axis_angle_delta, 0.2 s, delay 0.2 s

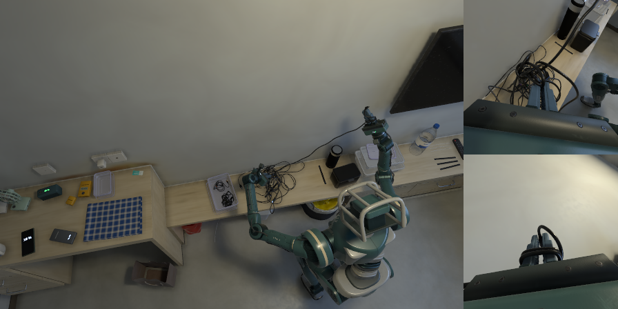R 485 -288 734, 72 27 64, -50 -44 75, 9. L 591 181 243, 16 -73 -67, -97 -22 1, 5. Base. Camera -151 631 1998, 48 -15 -86, -40 -91 -7

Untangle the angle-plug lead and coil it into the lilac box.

right position: -0.2 -0.9 0.7; rotation: -0.54 0.57 -0.62 0.1; gripper: 0.0
left position: 0.0 0.0 0.0; rotation: -0.16 -0.95 -0.27 0.2; gripper: 0.0
base: 0.0 0.0 0.0
